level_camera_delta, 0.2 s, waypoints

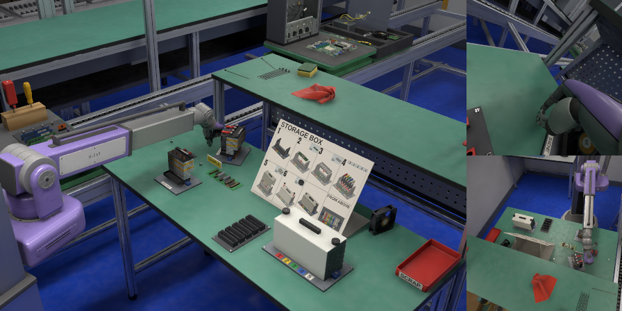R -98 1133 1981, 1 100 0, 30 0 95, 0, tips 15 41 122, 16 63 122, 6 34 78, -8 27 70, -16 30 60. Base. Camera 1165, 0 52 86, 100 0 0

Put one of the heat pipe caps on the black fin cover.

R501492500500500500501t501509497i501492498m500500499r500500500l500500500
